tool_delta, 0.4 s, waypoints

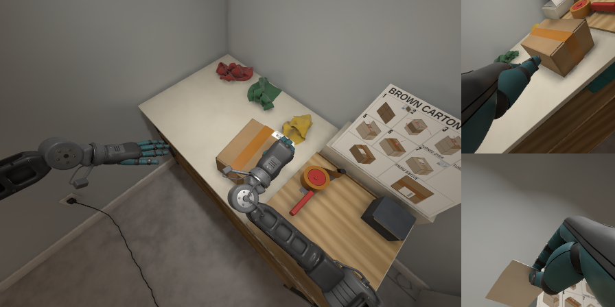R 162 487 301, 47 49 73, 49 -83 25, 0, tips 15 40 123, 17 51 124, 7 45 63, -10 43 56. L -306 582 259, 5 100 3, -84 6 -53, 28, tips 56 -104 75, 26 -141 100, 4 -153 102, -18 -144 98. Base. Head 10 62. Camera 1597, 0 88 47, 100 0 0

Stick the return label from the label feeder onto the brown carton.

R617502497500497497500t501508497i502490496m500500500r500499501 L500500500500500500501t499500500i501497496m500500500r500500499 B500500500
